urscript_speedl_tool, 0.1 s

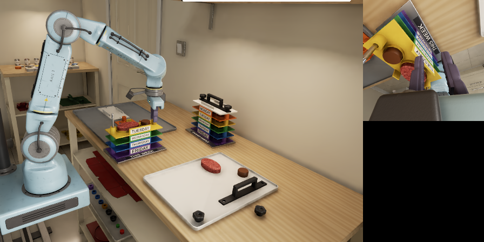R -90 377 1018, 0 100 0, 32 0 -95, 27. Base. Camera 546, 2 36 93, 100 -6 0

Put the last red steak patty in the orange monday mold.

speedl(in_tool([0.181, 0.015, -0.017, 0.00, 0.00, 1.18]), a=5)
rq_move(40)
set_base([0.000, 0.000, 0.00])
